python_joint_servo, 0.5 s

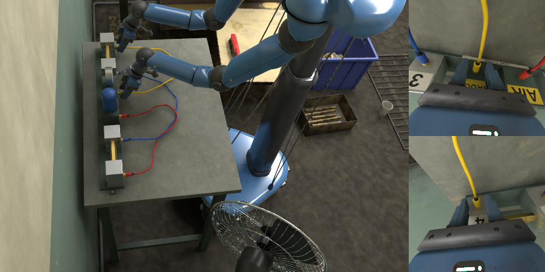R joints 16 14 80 7 -71 -16, 599 -336 56, 41 0 -91, 0 100 0, 40. L joints -33 27 61 -14 -67 37, 600 -65 54, 42 0 -91, 0 100 0, 40. Torso joints 804. Base. Camera 597 1066 1439, -18 -53 -83, -98 16 11
right.servo_j([0.273, 0.246, 1.392, 0.117, -1.231, -0.285])
right.gripper.move(0.040)
left.servo_j([-0.582, 0.464, 1.057, -0.250, -1.167, 0.641])
left.gripper.move(0.040)
torso.move(0.804)
base.move(0.000, 0.000, 0.000)

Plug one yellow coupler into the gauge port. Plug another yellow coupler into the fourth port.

right.servo_j([0.287, 0.185, 1.574, 0.119, -1.351, -0.285])
left.servo_j([-0.606, 0.390, 1.273, -0.247, -1.310, 0.629])
